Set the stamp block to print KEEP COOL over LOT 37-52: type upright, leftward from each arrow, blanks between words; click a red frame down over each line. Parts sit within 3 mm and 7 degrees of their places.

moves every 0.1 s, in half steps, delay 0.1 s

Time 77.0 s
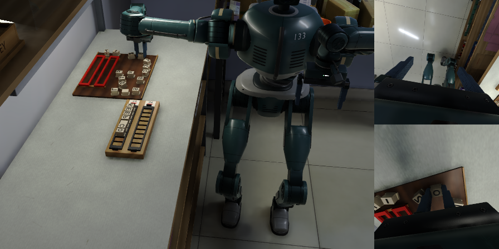C538 R449738682500600500598500479024e452665610 L597682505499600500402499520110e670639522

R500498500
R500486500
R500472500
R500458500
R501448496
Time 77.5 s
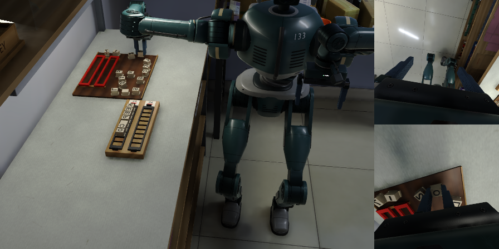C538 R449734682500600500598500479024e452664609 L597682505499600500402499520110e670639522

R499440482
R497436459500498500500
R495448424
R494464395
R492482375e531470380
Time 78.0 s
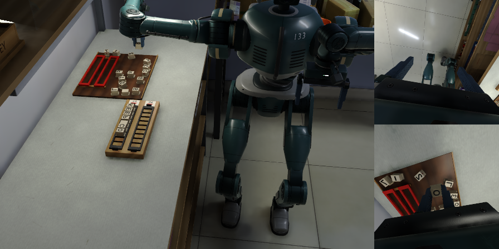C538 R448720671499600500598501480024e453659599 L597682505499600500402500520110e670639522

R491494366500498500500
R491500364
R491500364498498500500
R493500365
R494500363498498498500
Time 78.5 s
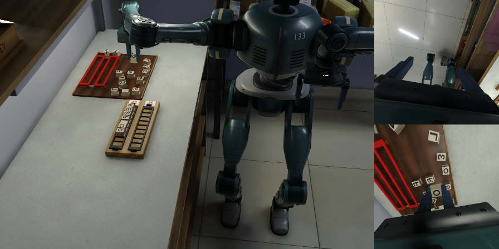C538 R447718635499600501598501481024e466653567 L597682505500600500402500520110e670639522

R492500362
R491500364498498500500
R491500364
R491498364498498500500
R492498362498498500500
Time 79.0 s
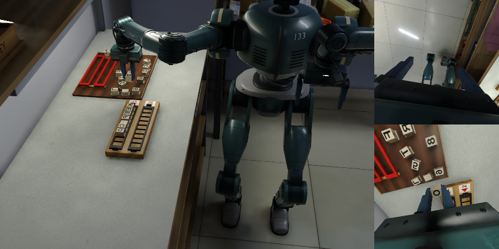C538 R445719599500600501598500482024e490654543 L597682505499600500402500520110e670639522

R493500365
R493500365498498500500
R493500365
R491500364500498500500
R491500364
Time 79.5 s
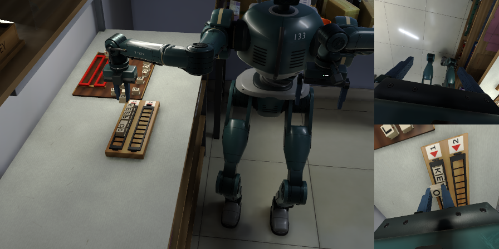C538 R443719563500600501599500484024e510659533 L597682505499600500402500520110e670639522

R492506371498498500500
R494512383
R495524412
R496532442
R497534473
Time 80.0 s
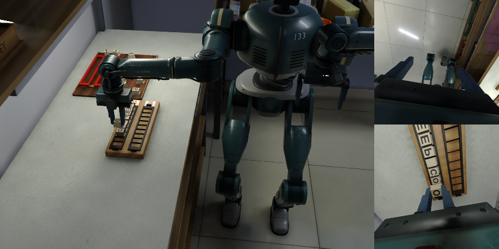C538 R442723534501600501599499485024e517664531 L597682505499600500402499520110e670639522

R497528493
R500516502
hold
R500500500
hold
R500502500
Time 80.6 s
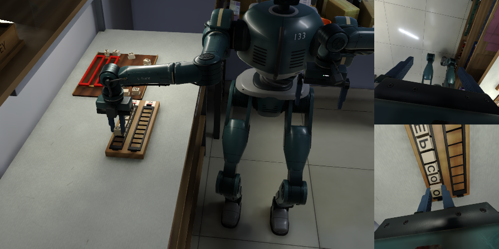C538 R442727532500600500599500485024e516667531 L597682505499600500402499520110e670639522

R500514500500498500500
R498528498
R498528500
R498520500
R500516500
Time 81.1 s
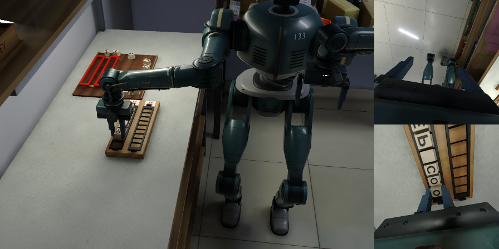C538 R441732532500600500599500486024e516669531 L597682505499600500402499520110e670639522

R500514500
R500508500
hold
hold
R500502500500500500512
hold
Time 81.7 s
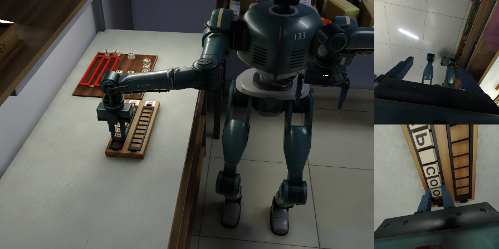C538 R441734532500600500599500486024e516671531 L597682505499600500402499520110e670639522

hold
hold
R500492500
R500478500
R500464500
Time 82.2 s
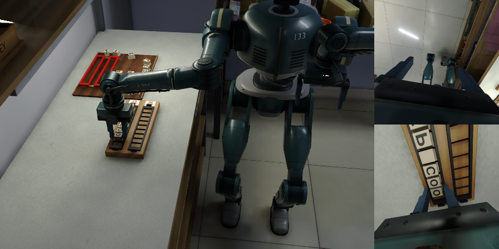C538 R441734532500600500599500486036e516670531 L597682505499600500402499520110e670639522

R500456500
R502456511
R503464527500502500500
R506474556500506500500e504476503
R508482591500510500500
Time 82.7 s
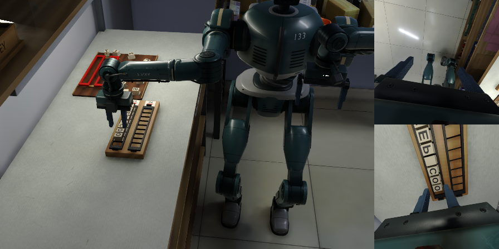C538 R442723536500600500599500485036e517665531 L597682505499600500402499520110e670639522

R512492618500512500500
R514498630502512500500
R515500633502512500500
R515500635500514500500
R515500637500514500500
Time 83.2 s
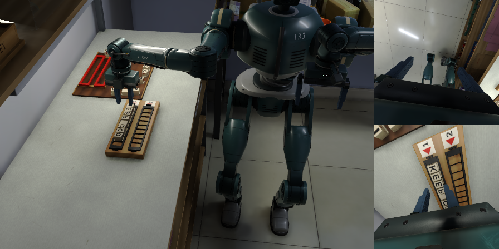C538 R445721568500600500597500474036e513661532 L597682505499600500402499520110e670639522

R515502637502514500500
R515502635502514500500
R515500635502514498500e411484545
R515500635502514498500
R515500637502512500500
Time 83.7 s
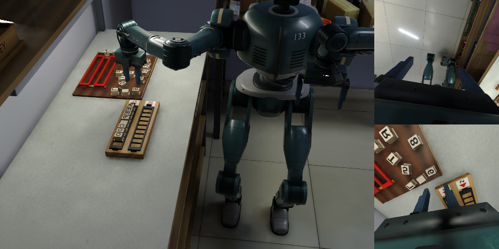C538 R449721603500600500592500462036e493658540 L597682505499600500402499520110e670639522

R515502637500512500500
R517500635500514500500
R517500635502514500500
R515500635502514500500
R515508633502514500500
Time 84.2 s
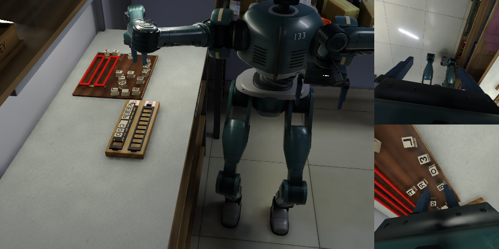C538 R453721639500600500587500451036e467656563 L597682505499600500402499520110e670639522

R514518626502512500500
R512534604502510500500
R508552572502508500500
R505550541
R502526514
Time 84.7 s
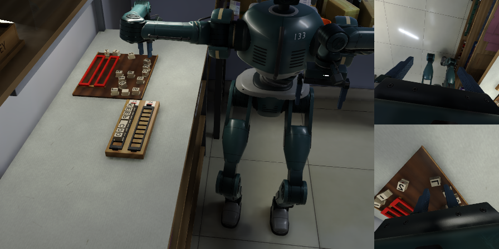C538 R456730666500600500582500443036e454660591 L597682505499600500402499520110e670639522

R500506502
R498498498500500500500
hold
hold
R500510500500502500500
R502520500
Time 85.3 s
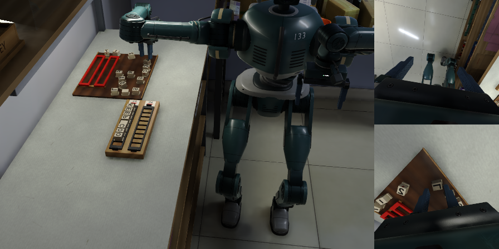C538 R456731667500600500582500443036e453661593 L597682505499600500402499520110e670639522

R502528500
R502530498
R500522500
R500512500500500500476
hold
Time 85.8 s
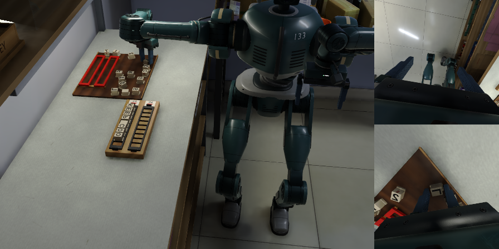C538 R457738667500600500582500442034e453662595 L597682505499600500402499520110e670639522

hold
hold
R500498500
R500486500
R500472500
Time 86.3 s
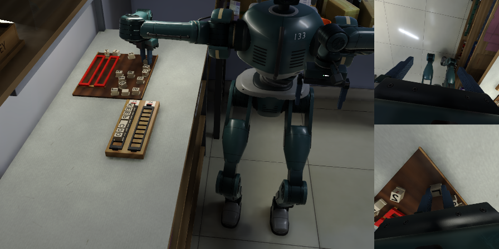C538 R457738667500600500582500442024e453662595 L597682505499600500402499520110e670639522

R500458500
R501448496
R499440482
R497438461500496500500
R490448429500492500500
